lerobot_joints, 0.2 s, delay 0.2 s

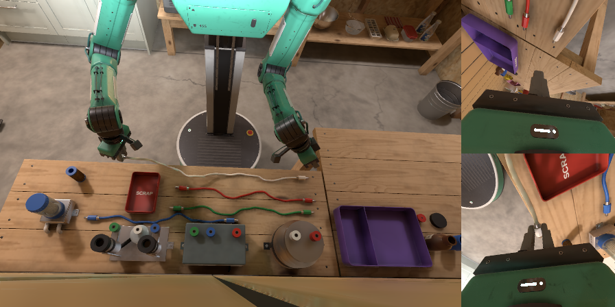R joints -5 31 -8 117 24 -103 -56, 422 -357 91, 7 -9 -99, 96 -26 9, 16. L joints -5 -8 -3 116 -49 -95 -88, 448 327 134, 19 65 -74, -94 -10 -32, 0. Torso joints 808. Base. Camera 800 -24 880, -45 6 -89, -1 100 7
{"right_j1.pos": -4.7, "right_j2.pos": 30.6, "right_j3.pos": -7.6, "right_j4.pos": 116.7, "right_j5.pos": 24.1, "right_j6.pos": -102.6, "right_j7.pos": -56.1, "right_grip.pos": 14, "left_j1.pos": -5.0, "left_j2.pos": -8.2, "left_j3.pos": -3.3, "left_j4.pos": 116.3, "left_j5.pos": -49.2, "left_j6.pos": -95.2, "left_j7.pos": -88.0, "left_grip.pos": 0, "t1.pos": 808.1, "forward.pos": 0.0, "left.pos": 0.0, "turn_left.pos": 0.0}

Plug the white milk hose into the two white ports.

{"right_j1.pos": -3.2, "right_j2.pos": 30.8, "right_j3.pos": -10.1, "right_j4.pos": 114.9, "right_j5.pos": 22.3, "right_j6.pos": -103.4, "right_j7.pos": -56.4, "right_grip.pos": 0, "left_j1.pos": -4.9, "left_j2.pos": -7.7, "left_j3.pos": -4.0, "left_j4.pos": 113.6, "left_j5.pos": -50.5, "left_j6.pos": -95.3, "left_j7.pos": -88.2, "left_grip.pos": 32, "t1.pos": 808.1, "forward.pos": 0.0, "left.pos": -0.2, "turn_left.pos": 0.0}
